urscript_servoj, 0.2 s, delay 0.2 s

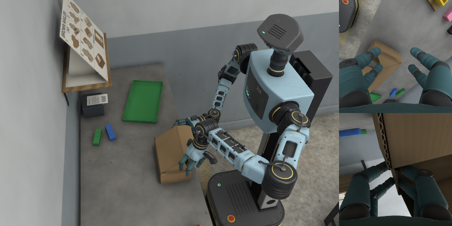R joints -2 36 -55 117 -76 -46 13, 456 -71 108, 97 24 0, -24 96 12, 0, tips 19 -14 130, 19 2 128, -19 7 129, -19 -8 130. L joints 102 58 -101 123 81 -81 -78, 448 195 190, 25 2 -97, 79 57 22, 52, tips 19 34 131, 19 -34 131, -19 -34 131, -19 34 131. Torso joints 725. Base. Camera 665 891 1249, -13 -69 -72, -98 20 -1
servoj([-0.0312, 0.6312, -0.9579, 2.0489, -1.3230, -0.7952, 0.2206]) # right
rq_move(255) # right
set_thumb([0.019, -0.014, 0.130]) # right
set_index([0.019, 0.002, 0.128]) # right
set_middle([-0.019, 0.007, 0.129]) # right
set_ring([-0.019, -0.008, 0.130]) # right
servoj([1.7741, 1.0054, -1.7544, 2.1540, 1.4129, -1.4197, -1.3681]) # left
rq_move(137) # left
set_thumb([0.019, 0.034, 0.131]) # left
set_index([0.019, -0.034, 0.131]) # left
set_middle([-0.019, -0.034, 0.131]) # left
set_ring([-0.019, 0.034, 0.131]) # left
set_torso([0.725])
set_base([0.000, 0.000, 0.0000])

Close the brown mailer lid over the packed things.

servoj([-0.0302, 0.6324, -0.9613, 2.0446, -1.3241, -0.7930, 0.2162]) # right
rq_move(254) # right
set_thumb([0.019, -0.011, 0.129]) # right
set_index([0.019, -0.011, 0.120]) # right
set_middle([-0.019, -0.003, 0.124]) # right
set_ring([-0.019, 0.009, 0.122]) # right
servoj([1.7451, 0.6029, -1.6550, 1.8429, 1.7092, -1.5372, -1.7542]) # left
rq_move(138) # left
